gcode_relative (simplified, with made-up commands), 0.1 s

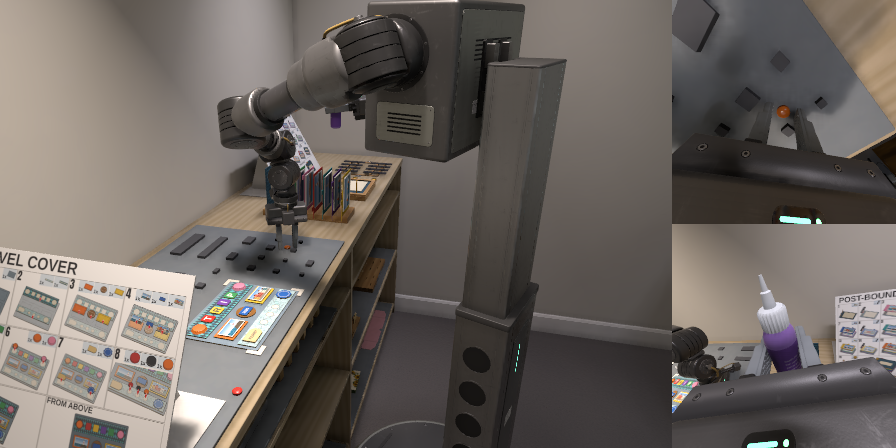R 555 -279 1215, 81 57 -14, 57 -82 0, 32. L 481 25 880, 0 0 -100, -64 -77 0, 30. Base. Camera -383 982 1467, 54 -75 -38, -81 -59 0

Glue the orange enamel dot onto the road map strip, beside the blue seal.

T1 G91 G1 X0.0 Y0.0 Z0.0 A0.0 B0.0 C0.0 S0.0
T2 G91 G1 X0.0 Y-0.3 Z0.4 A0.0 B0.0 C-0.3 S30.3
